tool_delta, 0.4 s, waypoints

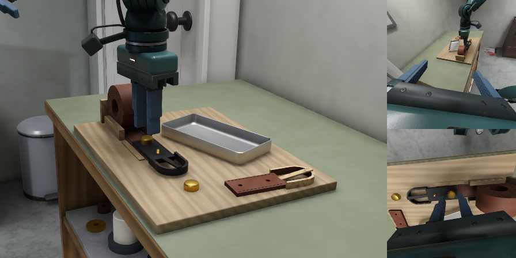R -66 271 743, 1 100 -1, -59 1 81, 30. L -322 112 1043, 79 33 -52, -61 38 -69, 110. Base. Camera 329, 1 35 94, 100 -4 0

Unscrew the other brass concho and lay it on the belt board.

R500500503500500593500 L500500500 B500500500
